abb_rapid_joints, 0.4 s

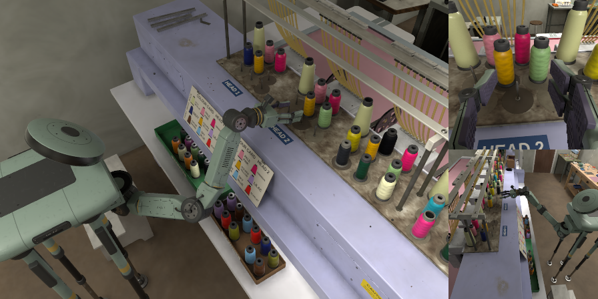R joints 56 101 -40 75 -119 71 19, 898 -233 576, 96 -7 -27, -7 -100 0, 66. Torso joints 610. Base. Camera 188 -1024 1561, 31 59 -75, 85 -53 -7
MoveAbsJ [56.0,101.0,-40.1,75.2,-119.5,70.9,18.5], vmax, fine, tool0;
g_MoveTo 65.8;
Set_torso [610.3];
Set_base [0.0,0.0,0.0];

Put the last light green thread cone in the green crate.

MoveAbsJ [49.9,105.2,-45.3,62.4,-127.2,66.5,21.4], vmax, fine, tool0;
Set_base [0.0,0.1,0.0];
